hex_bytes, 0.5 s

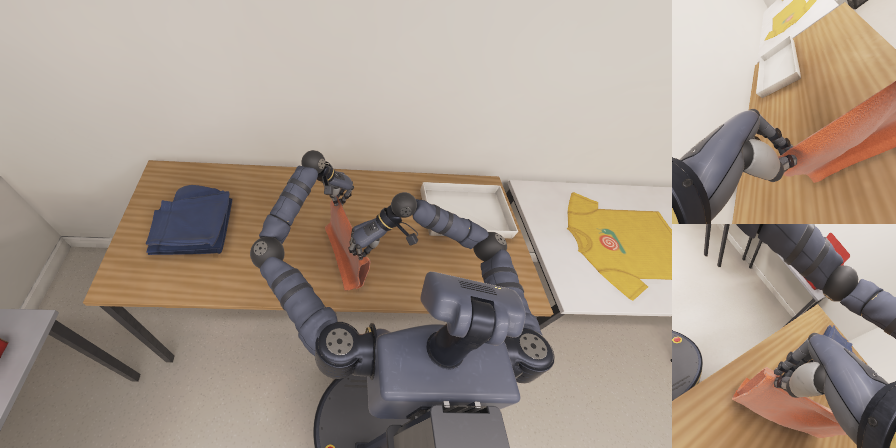R 146 937 579, -4 100 -2, -93 -4 -36, 0, tips 14 37 126, 21 52 126, 3 53 125, -13 48 122, -28 49 109. L 79 936 798, -3 100 -2, -95 -3 -32, 3, tips 18 -32 124, 21 -50 125, 8 -49 125, -13 -47 121, -28 -49 109. Base. Camera 1152, 5 80 60, 100 -7 0

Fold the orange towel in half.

82C5FD9577967F7802FF08008008008008008008008008008008008008008008008116049657917FF7FEFFF800800800800800800800800800800800800800800800800800800
